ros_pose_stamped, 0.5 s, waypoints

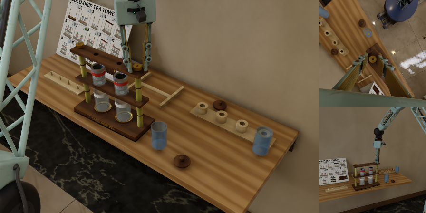R 766 86 305, 0 0 -100, -56 83 0, 39. Base. Camera -164 -387 957, 72 30 -63, 39 -92 0
pose: {position: {x: 0.7659, y: 0.0860, z: 0.3051}, orientation: {x: -0.290, y: 0.957, z: 0.000, w: 0.001}}
gripper: {position: 0.0389}
base: {forward: 0.0000, left: 0.0000, turn_left: 0.000}

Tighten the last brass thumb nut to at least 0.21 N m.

pose: {position: {x: 0.7658, y: 0.0860, z: 0.3052}, orientation: {x: -0.649, y: 0.761, z: 0.000, w: 0.001}}
base: {forward: 0.0001, left: -0.0001, turn_left: 0.000}
